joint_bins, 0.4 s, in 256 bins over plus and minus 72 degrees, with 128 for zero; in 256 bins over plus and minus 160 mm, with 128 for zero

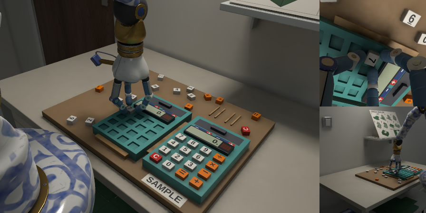R joints -31 30 -21 122 23 31 -1, 439 96 862, 2 3 -100, 99 -10 1, 26, tips 0 -21 147, 19 11 147, -18 10 147. Torso joints 534. Base. Camera 17 -328 1252, 66 51 -55, 64 -77 5

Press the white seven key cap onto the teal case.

126 125 125 131 123 130 130 51 128 127 128 128 128 128 127 128 128 128 128 128 128
